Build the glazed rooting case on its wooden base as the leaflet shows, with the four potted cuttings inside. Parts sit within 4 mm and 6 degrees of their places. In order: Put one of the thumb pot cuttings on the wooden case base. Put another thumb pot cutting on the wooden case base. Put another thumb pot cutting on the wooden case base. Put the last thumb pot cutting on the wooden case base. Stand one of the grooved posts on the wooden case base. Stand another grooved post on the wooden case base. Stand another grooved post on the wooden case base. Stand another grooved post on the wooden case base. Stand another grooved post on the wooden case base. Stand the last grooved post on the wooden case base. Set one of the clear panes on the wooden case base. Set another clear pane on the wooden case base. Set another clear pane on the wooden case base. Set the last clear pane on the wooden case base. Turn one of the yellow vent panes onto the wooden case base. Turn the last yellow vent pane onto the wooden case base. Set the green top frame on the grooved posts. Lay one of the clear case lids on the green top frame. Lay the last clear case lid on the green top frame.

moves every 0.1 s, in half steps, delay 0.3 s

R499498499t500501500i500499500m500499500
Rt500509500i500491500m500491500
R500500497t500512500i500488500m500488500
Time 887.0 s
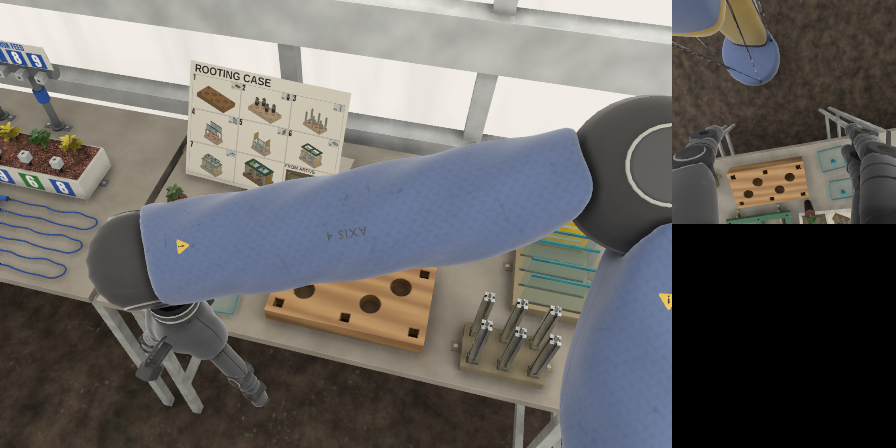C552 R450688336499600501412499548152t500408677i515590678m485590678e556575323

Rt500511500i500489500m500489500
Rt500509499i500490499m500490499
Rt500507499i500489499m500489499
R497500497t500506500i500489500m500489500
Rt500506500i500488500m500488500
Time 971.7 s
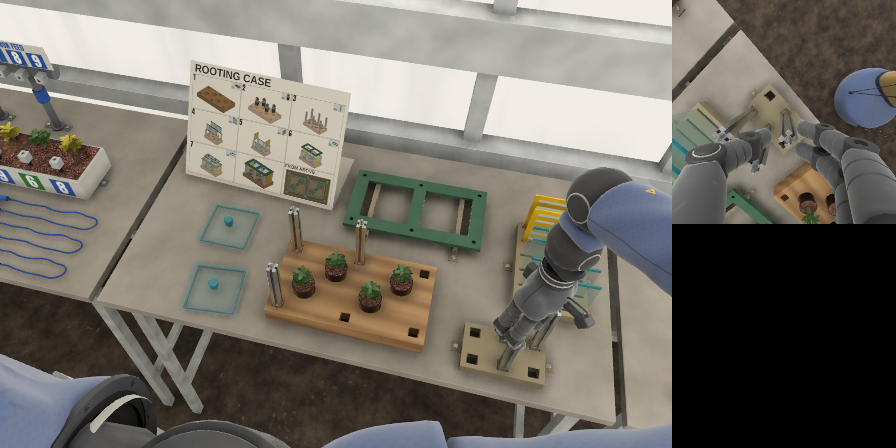C552 R585731372500600500414500449027t500475677i515524678m485524678e616601279

Rt500505500i500495500m500495500
Rt500502500i500495500m500499500
Rt500500499i500495500
Rt500502499i500499500m500498499
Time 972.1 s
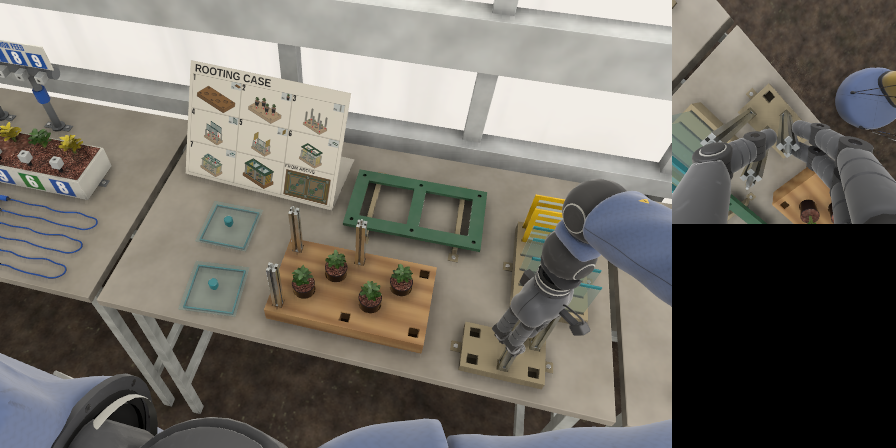C552 R585734372500600501414500449016t500480677i515518678m485519678e616602280

R496492498t500509497i500496498m500493498
R496474498t500514495i500494497m500490497
R497452500i500493497
R494424500i500493497m500489496
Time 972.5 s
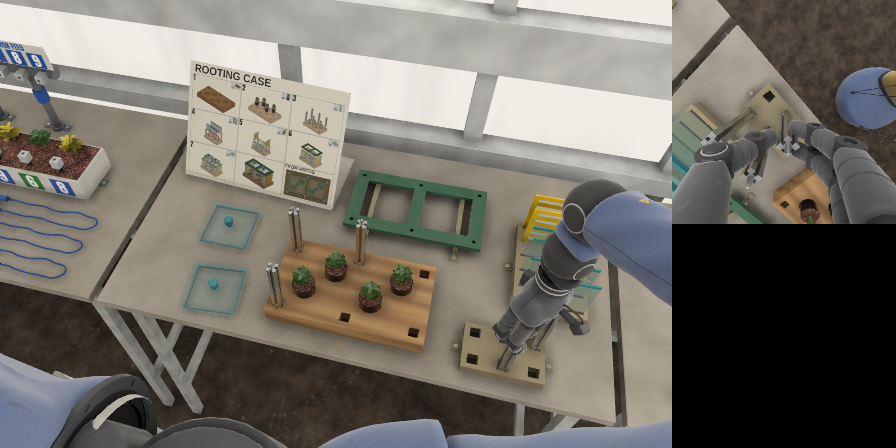C552 R585734372500600501414500449014t500480677i515515678m485519678e616602279

R490404501i500492497
R472396508t500513495i500491496m500487495
R451402516t500515494i500490496m500486495e497468520
R431418524497500500500i500489496m500485495
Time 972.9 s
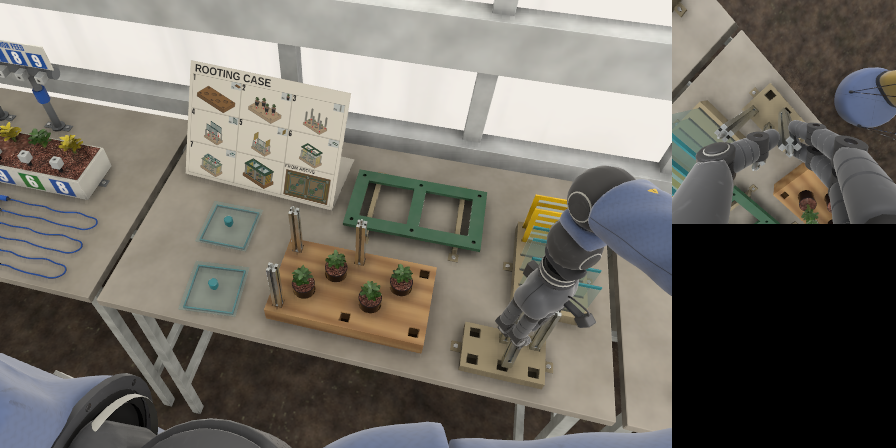C552 R584722372500600501414501449011t500483676i515515678m485519678e616599275

R419432530
R407448533i500490496m500485494
R402458533499500501500e487456576
R400468531e481444582
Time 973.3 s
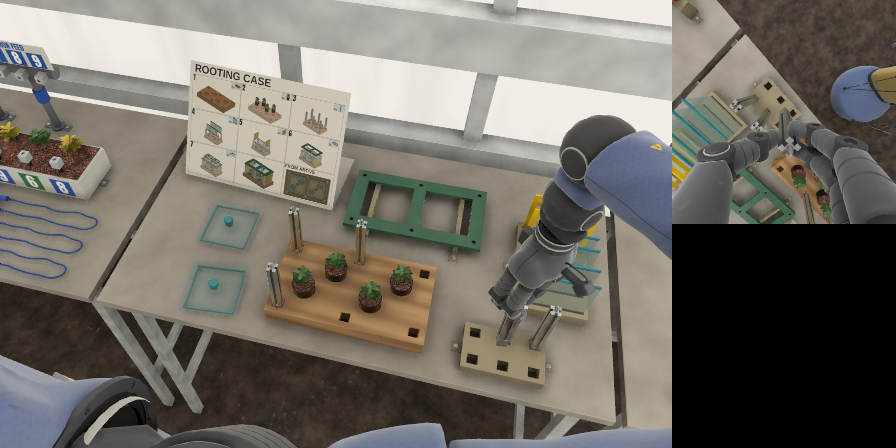C552 R573703376500600501414501449010t500484676i515514677m485518678e615592282

R399472533e478452584
R396480533498498504500e475472587
R394484534e474478586
R397486534e469480587
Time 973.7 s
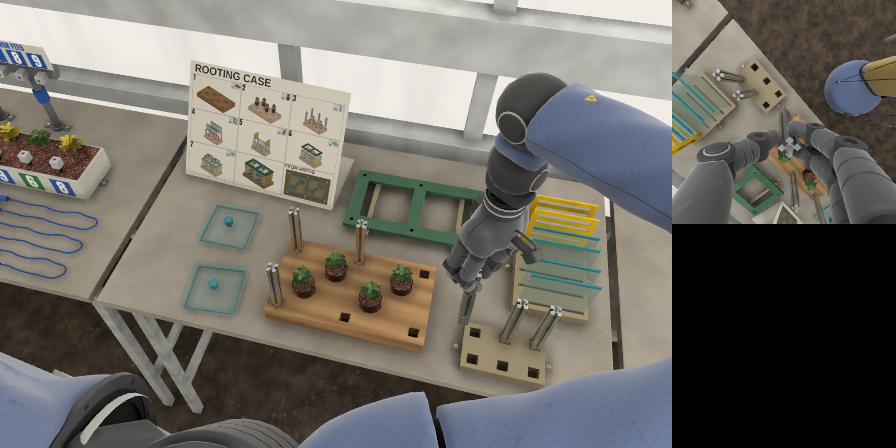C552 R553695383500600500414500449010t500483676i515514677m485518678e611582301

R397488534e464486592
R397498534e461490592
R399514533500500503500e459500591
R409538529e461518587
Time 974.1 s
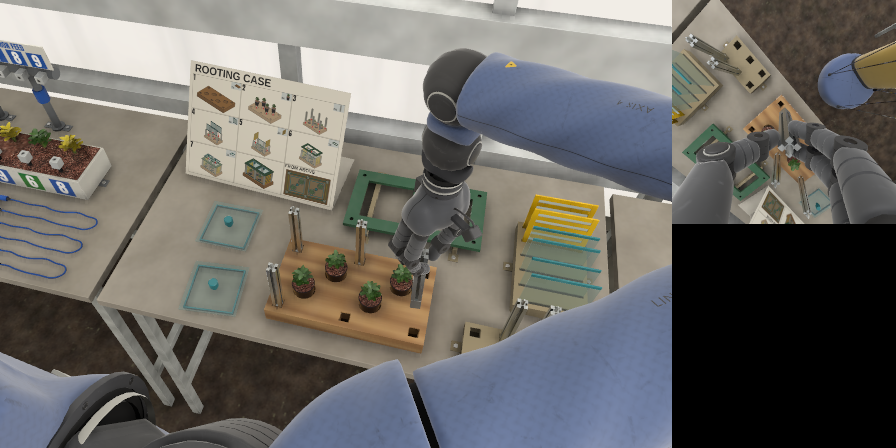C552 R531693391499600500414499449010t500483676i515514677m485518678e603576322

R422558525e464532578
R442578517e474550563
R460586510e483558546
R479578504e491556528
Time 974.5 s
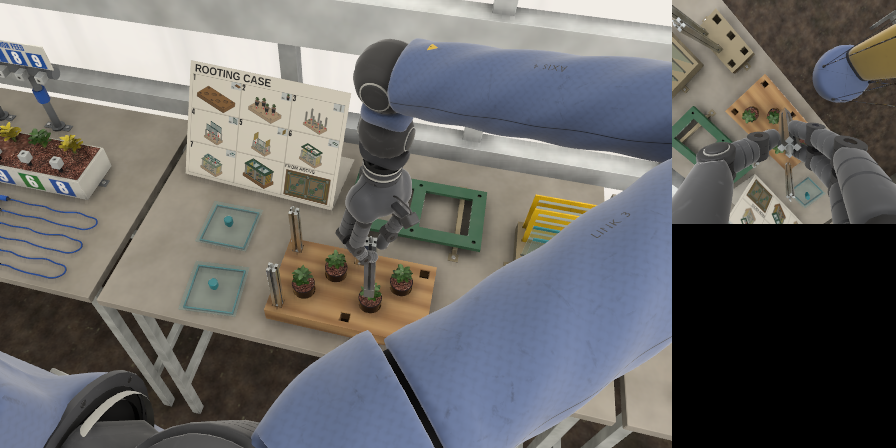C552 R510698397498600499414498449010t500483676i515514677m485518678e593578343

R492566500501500501500e501562510
R497544500e507552499
R497528497
R497512497
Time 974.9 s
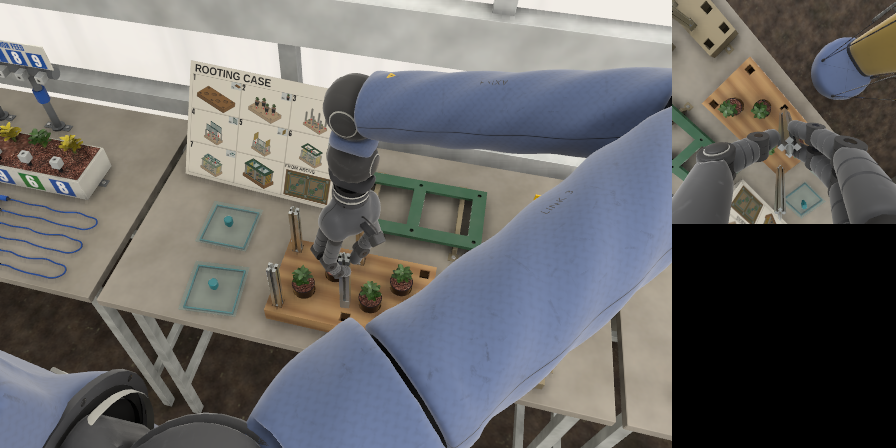C552 R503716400498600499414498449010t500483676i515514677m485518678e589589352

R497502497
hold
hold
R500500497500504500500
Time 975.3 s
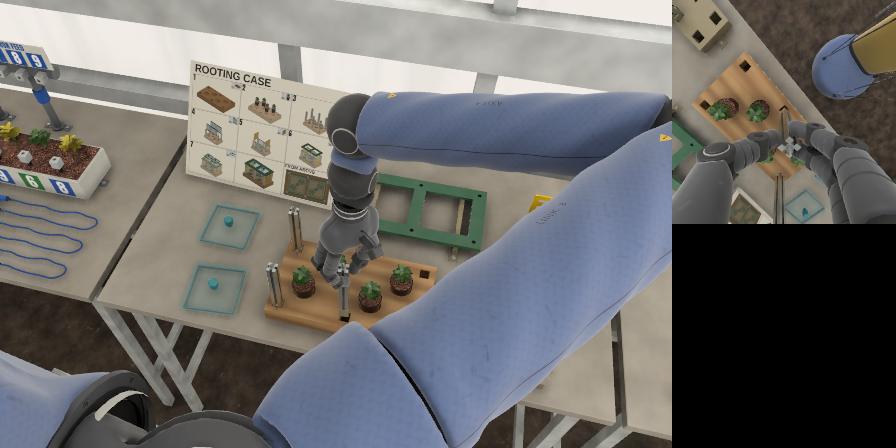C552 R503722400497600499414497449010t500483676i515514677m485518678e590593352

R500502494501506501500
R500504492504508502500
R500504492504510502500
R499508493503508500500
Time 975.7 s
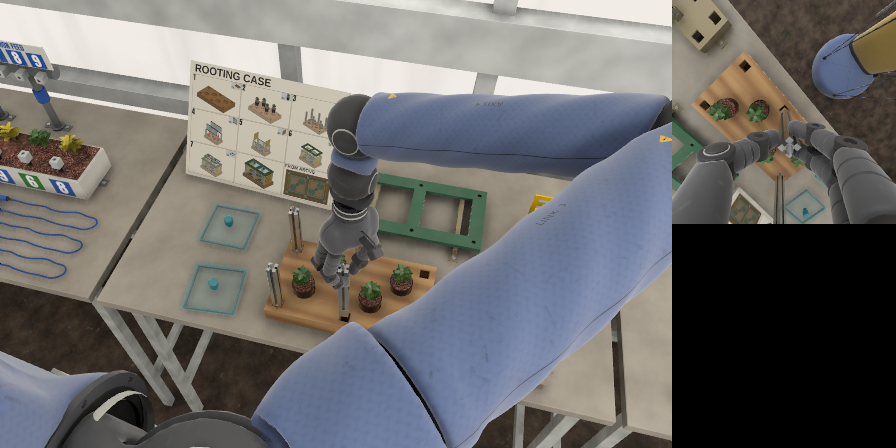C552 R503722400497600499413497450010t500483676i515514677m485518678e590594351

R499512496
R496514498500502500500
R496512498
R497506497
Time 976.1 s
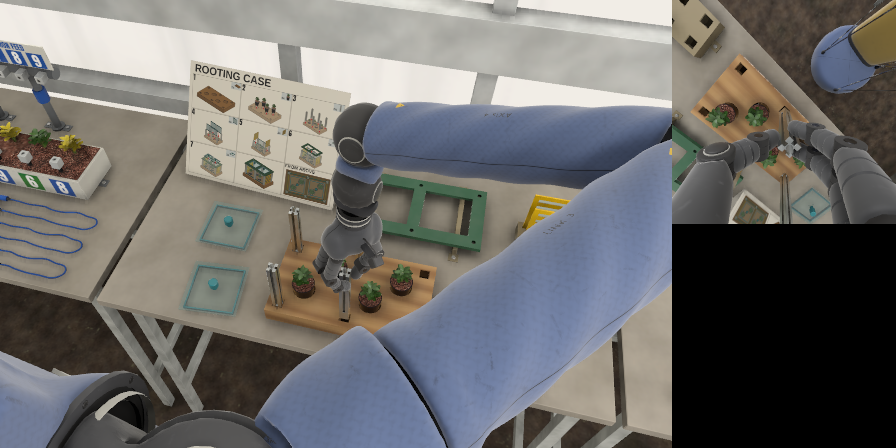C552 R504724399496600502411498455010t500483676i515514677m485518678e592596349

hold
hold
hold
R497512500
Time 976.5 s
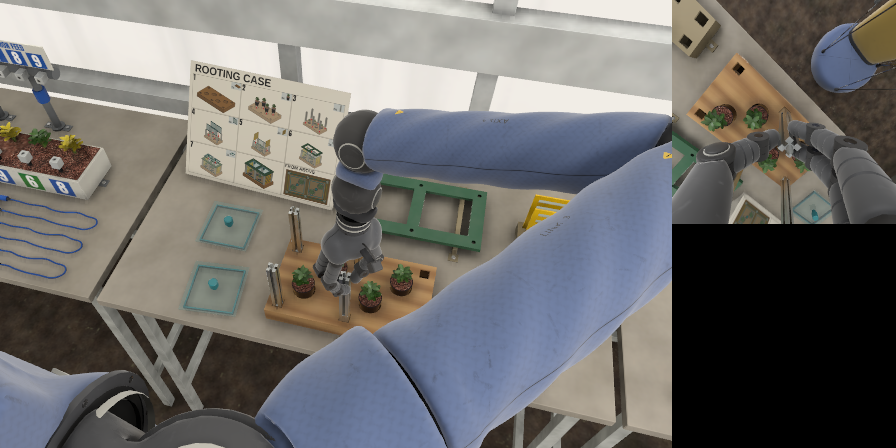C552 R504727399496600502410497456010t500483676i515514677m485518678e592597349

R497526500
R497526500
R497518500t500511496i500493498m500488496
R497510497t500504499i500498499m500496499
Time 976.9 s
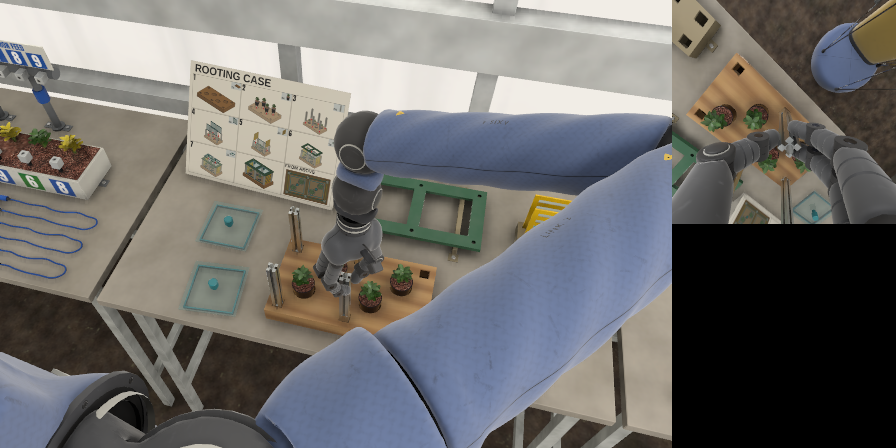C552 R504729398496600502410497456010t500483676i515514677m485518678e592600350

R497502497t500499500i500501500m500501500
Rt500498500i500502500m500502500
Rt500497500i500503500m500503500
Rt500496500i500504500m500504500
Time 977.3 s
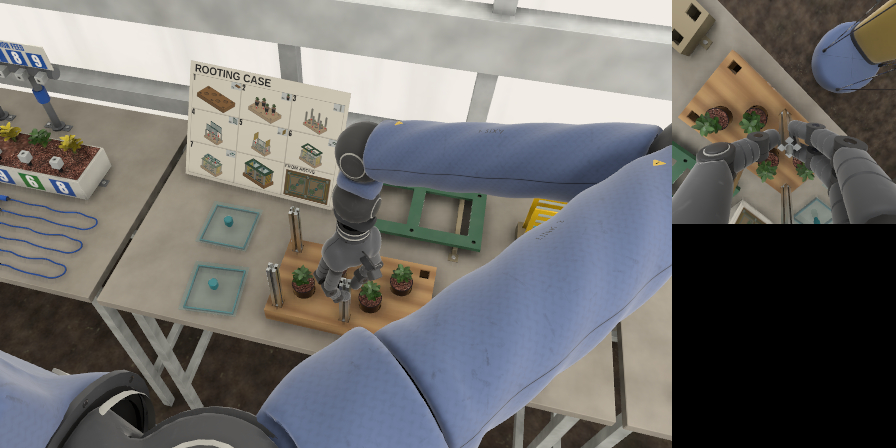C552 R504733399496600502410497456012t500483677i515515678m485519679e592602350

Rt500492500i500509500m500507499
Rm500505499
Rm500502500
R496486498
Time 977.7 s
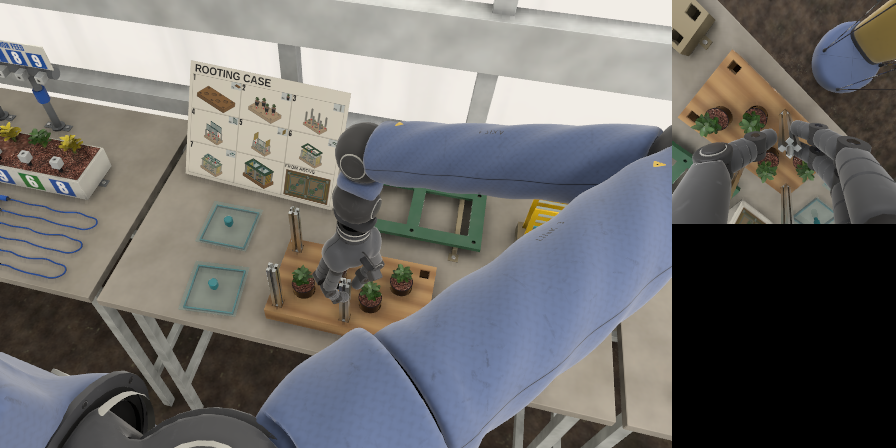C552 R504733399496600502410497456022t500478677i515519678m485523678e592602350

R496466498e506476492
R499440499e505462487
R499416499e509450480
R509406497e516448468
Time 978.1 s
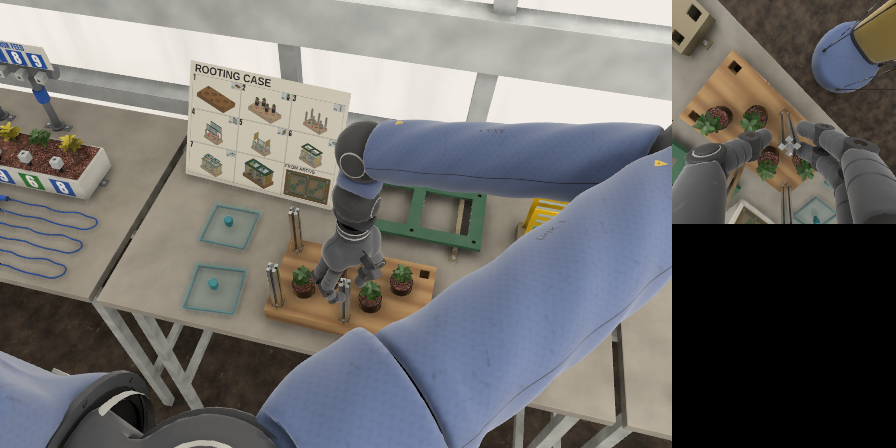C552 R504730399496600502410497456030t500473677i515525678m485526678e592599350

R528402498e520444454
R553422491499498499500
R577442485
R594462485499498499500
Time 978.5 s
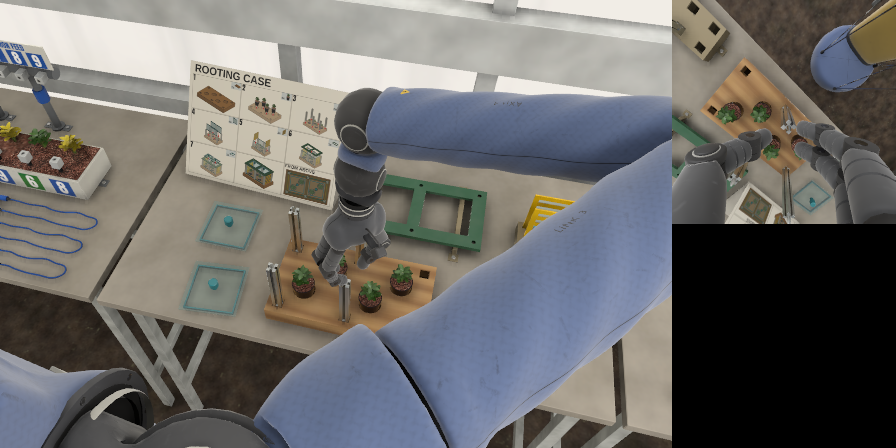C552 R507711398496600502410497456030t500473677i515525678m485526678e595588344

R599480483e538500415
R599490486500498497500e533502419
R599498486e530508419
R598504484499498496500e527514424
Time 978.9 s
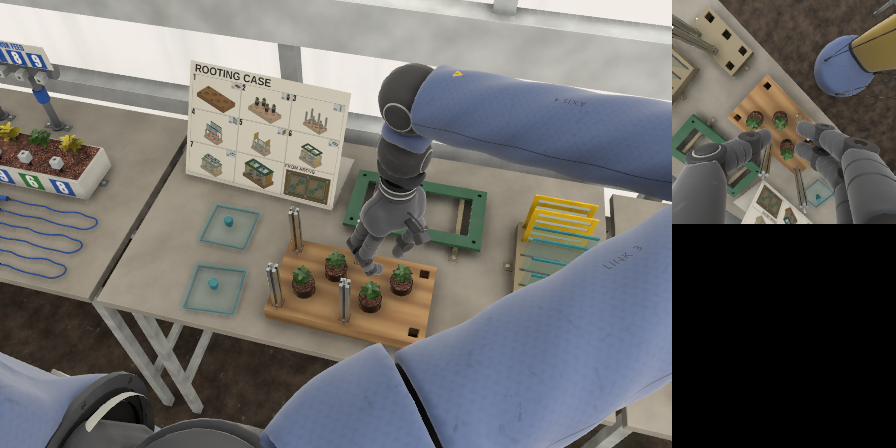C552 R526702396496600502411498454030t500473677i515525678m485526678e603584325

R599508483499496496500e525516427
R598510484e522516430
R599510486500498497500
R598512484
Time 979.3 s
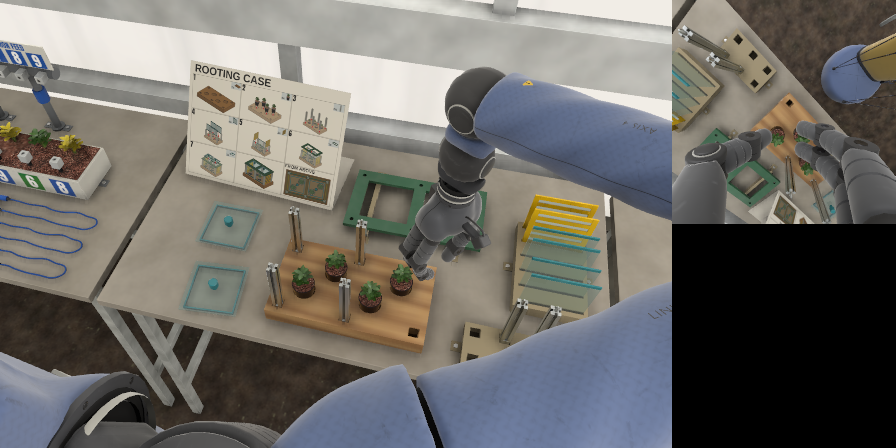C552 R548704393498600501412499452030t500473677i515525678m485526678e610586309

R598514484500498497500
R595520484e510516452
R590528484499498496500e508514462
R574534488e505514476
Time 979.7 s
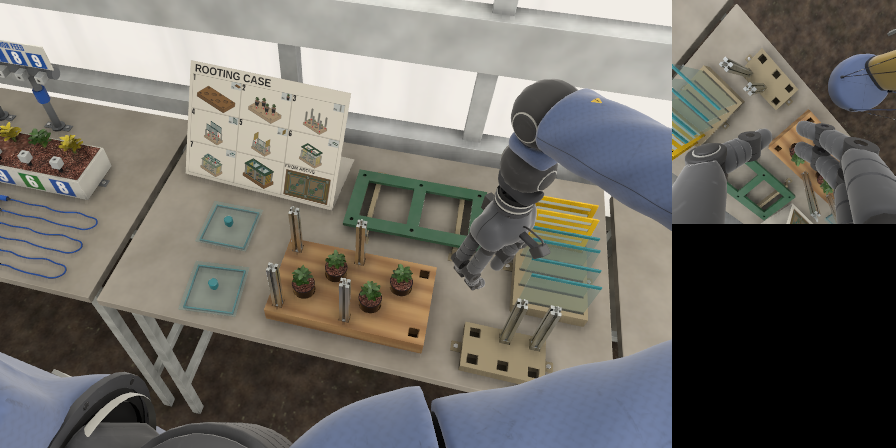C552 R570707390498600501413499451030t500473677i515525678m485526678e613591295

R550540491500498497500
R527536496
R510528496
R500514497
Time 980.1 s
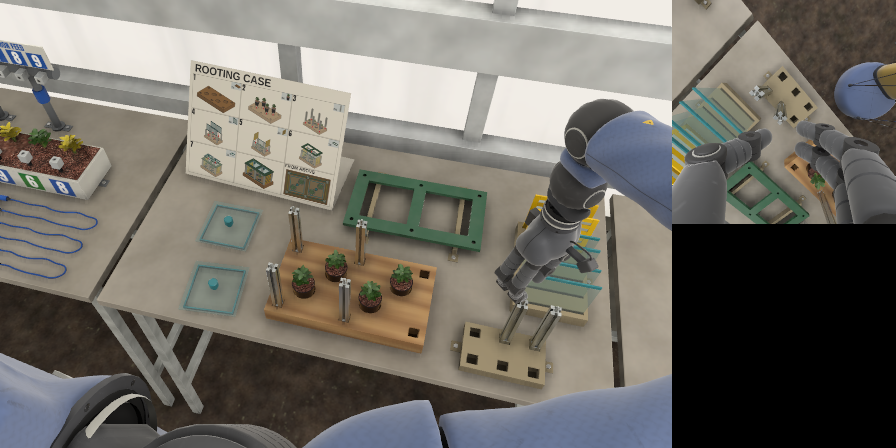C552 R587715388499600500414499450030t500473677i515525678m485526678e614593290

R496504498
hold
hold
hold
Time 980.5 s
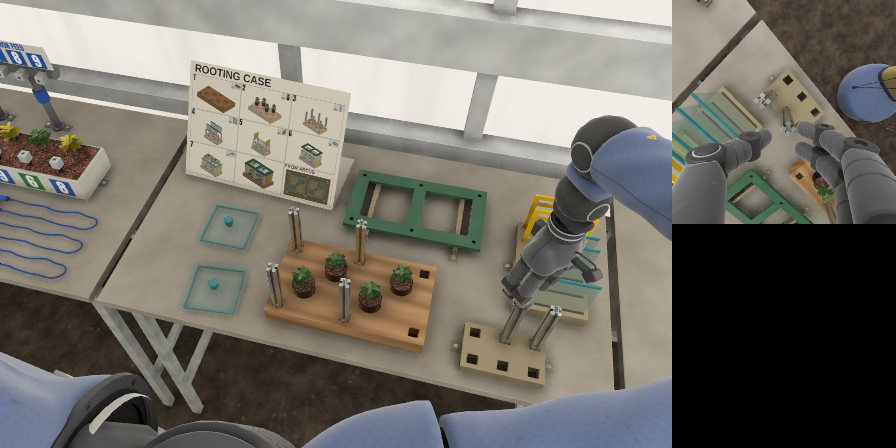C552 R589719387500600500414500450030t500473677i515525678m485526678e615595290

hold
hold
R496496498
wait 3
R496518498
R494540500
R496554498
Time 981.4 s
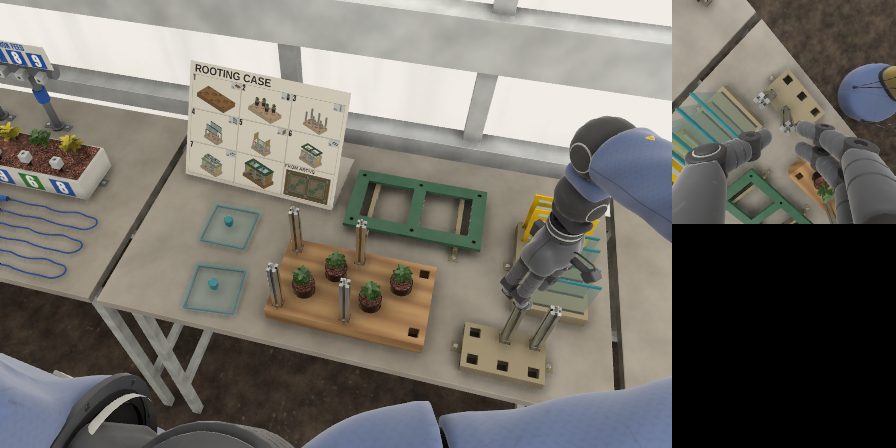C552 R589719387500600500414500450030t500473677i515525678m485526678e615595290

R497554500t500504500i500497501m500495500
R499544499t500505500i500496501m500494500e500514511
R496526498t500505500i500496500m500494500e500504508
R496508498t500505500i500494500m500494500e500504503
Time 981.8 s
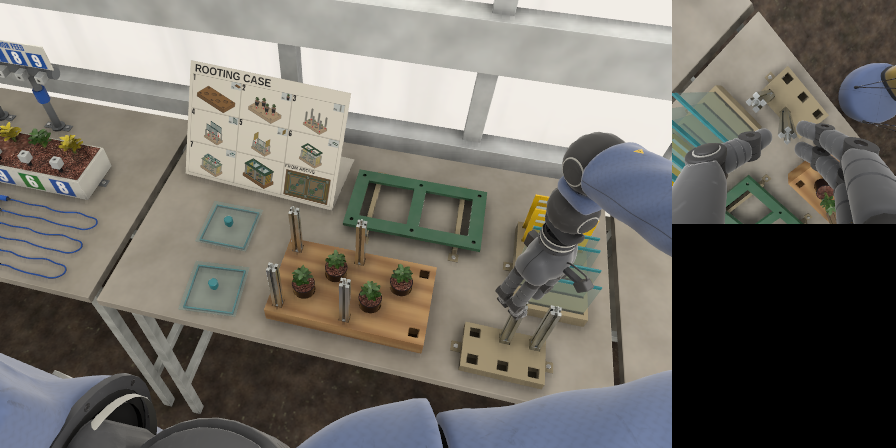C552 R588730388500600500414500450029t500473677i515525678m485525678e614599293

Rt500505500i500494500m500494500
Rt500505500i500495500m500494500
Rt500501500i500494500m500499500
Rt500504498i500497498m500496498
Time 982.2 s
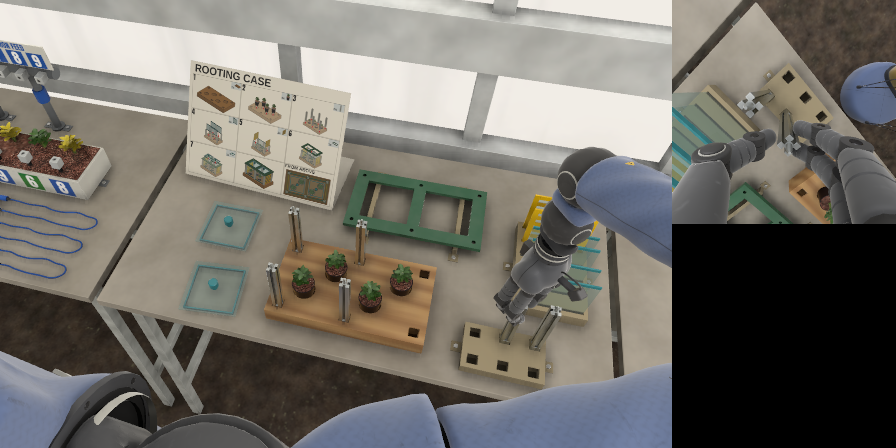C552 R588734388500600500414500450016t500480677i515519678m485518679e614600295

Rt500510496i500493497m500492497
R497494497t500513495i500492496m500490496
R497478497m500491497
R497456500i500491497
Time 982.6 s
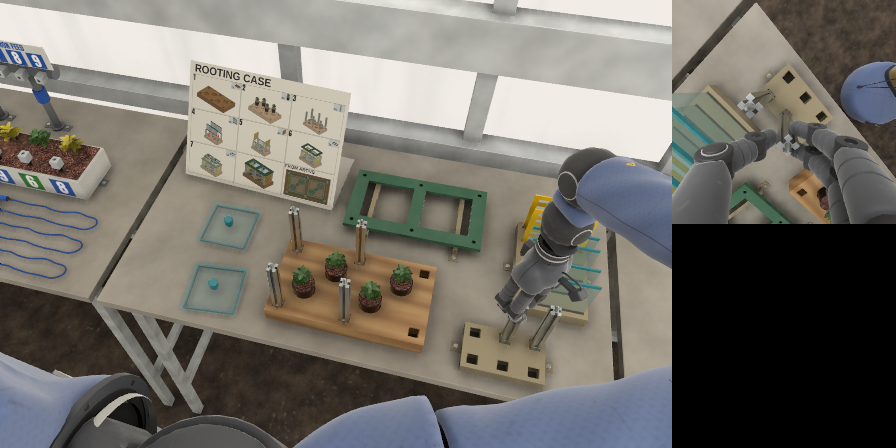C552 R588734388500600500414500450013t500481677i515517678m485516678e614600294

R494428503
R488410508t500513495i500490496m500490496
R474414525t500514494i500489496m500489496e495466515
R455430543500502500500t500516493i500488495m500487495
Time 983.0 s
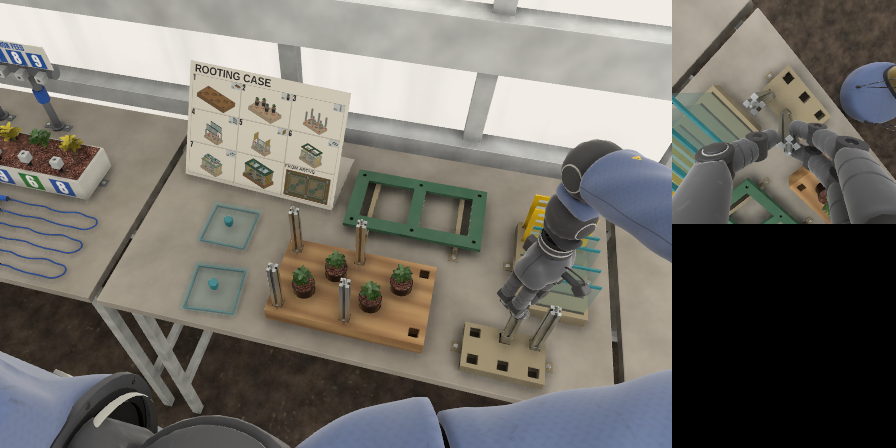C552 R588726388500600501414500450012t500482676i515517678m485515678e614597292

R438452562499502501500i500487495
R429474570
R427492572
R427500569500502503500e475492587
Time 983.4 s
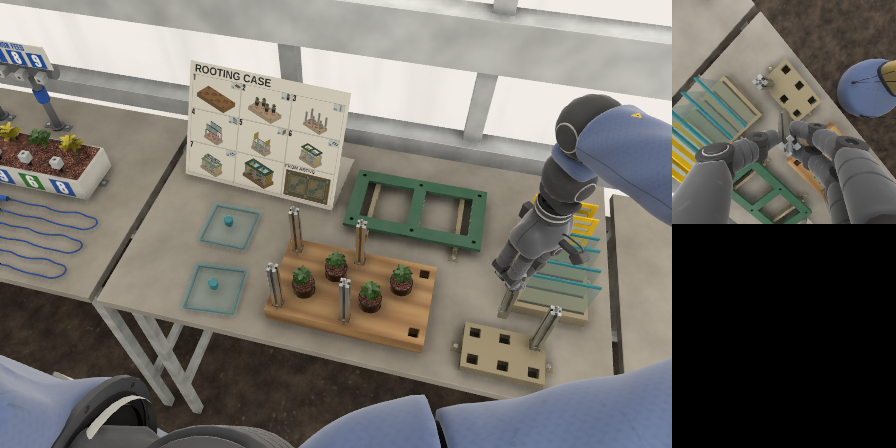C552 R580711396499600501413500451011t500482676i515517678m485515678e613591299

R426504567
R427506569
R429512567
R435518562501502501500e465508580
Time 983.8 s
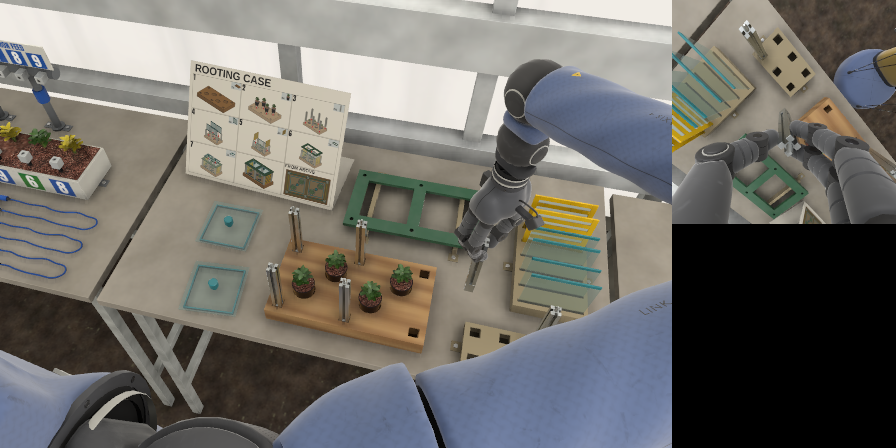C552 R564711412498600500413498451011t500482676i515516678m485515678e607589319

R449524548
R464530532501500501500
R481526512
R491518503501500501500
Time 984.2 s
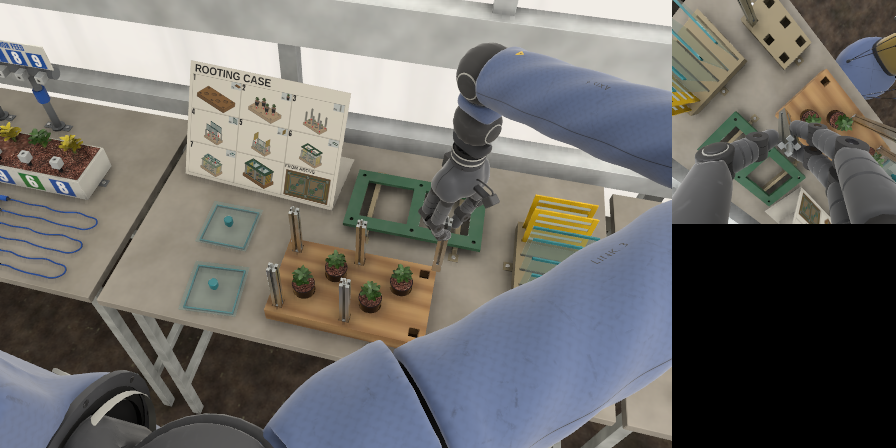C552 R551716425498600500412498452011t500482676i515516678m485515678e599590336

R499508499
R499500499
hold
hold
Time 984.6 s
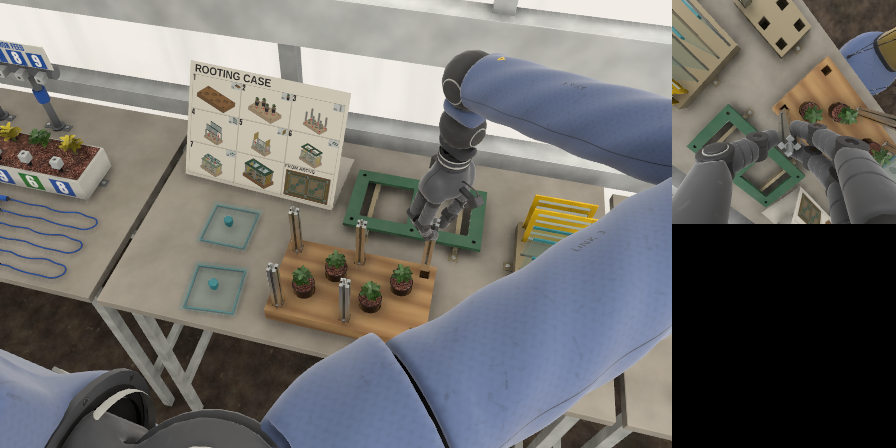C552 R549721427497600500412497452011t500482676i515516678m485515678e598593339

R496502498500496500500
R496510496500492500500
R497516494500492500500
R499518496500494500500
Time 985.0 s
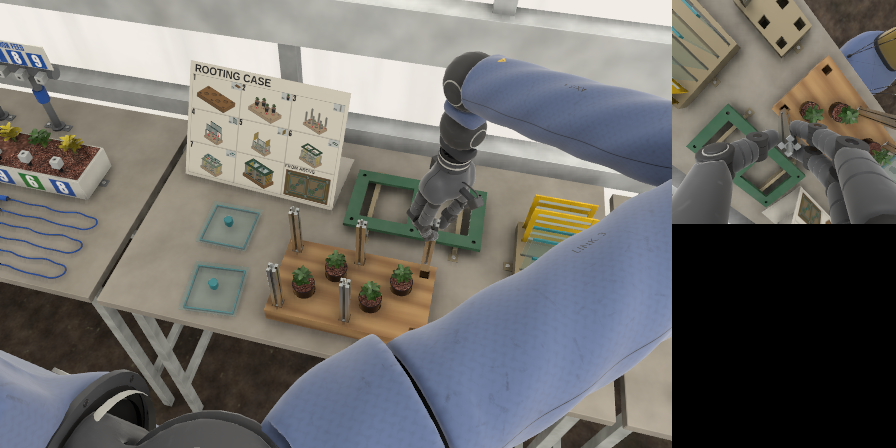C552 R549721427496600500413497451011t500482676i515516678m485515678e598593339

R499518496
R497514497500498500500
R496506498
hold
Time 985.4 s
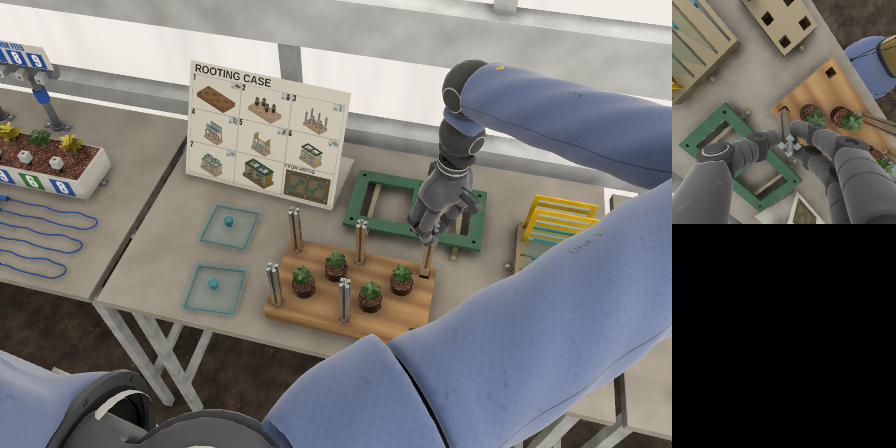C552 R549726426496600500415497447011t500482676i515516678m485515678e598595340

hold
hold
R499510499
R499524499
R497526497
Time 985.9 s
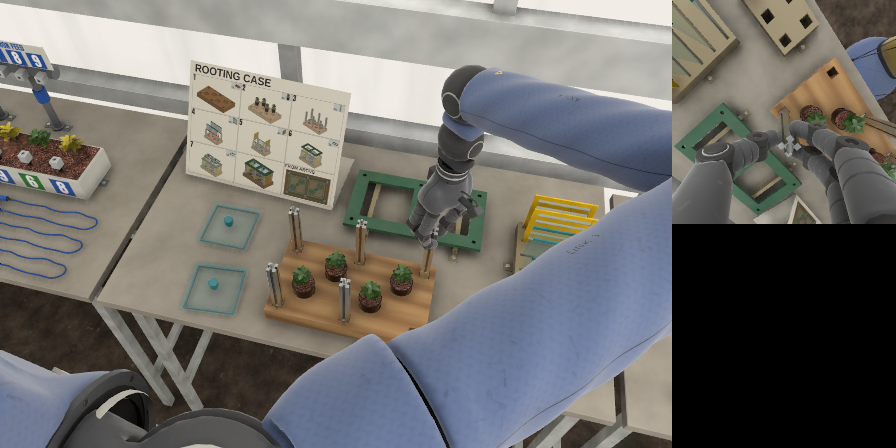C552 R549727426496600500415497447011t500482676i515516678m485515678e598596340

R497518497t500511495i500490496m500490496
R497508500t500504499i500497499m500497499
R497502500t500499500i500501500m500501500
Rt500498500i500502500m500502500
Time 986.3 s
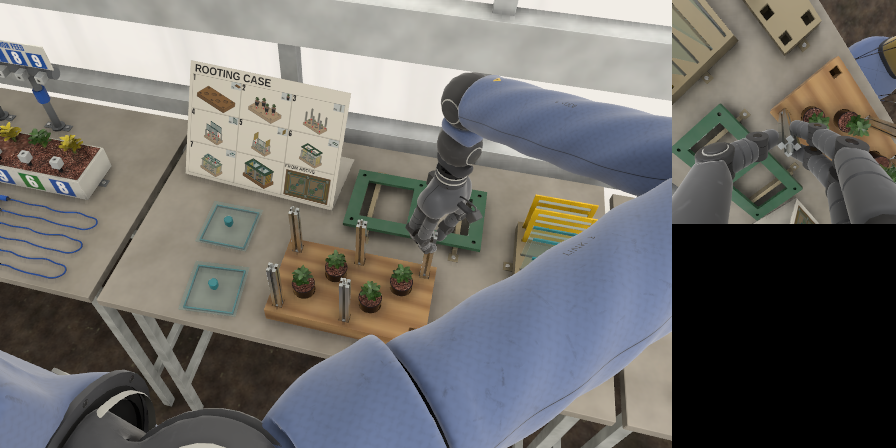C552 R549732426496600499415496447011t500482676i515516678m485515678e597599341

Rt500497500i500503500m500503500
Rt500496500i500504500m500504500
Rt500492500i500508500m500510500
Rt500495500i500506500m500508500
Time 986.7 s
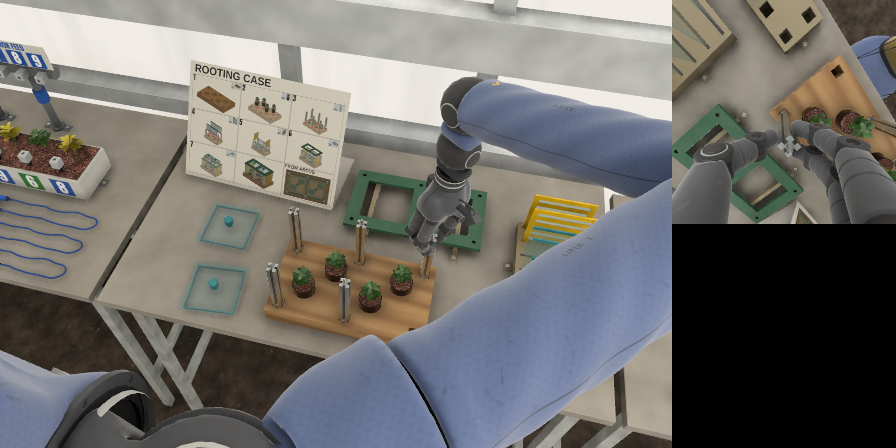C552 R549733426496600500415497447015t500480676i515519678m485517678e597599341

Rm500505500
R497482497t500499500i500501500e497490503
R497462497
R497432500
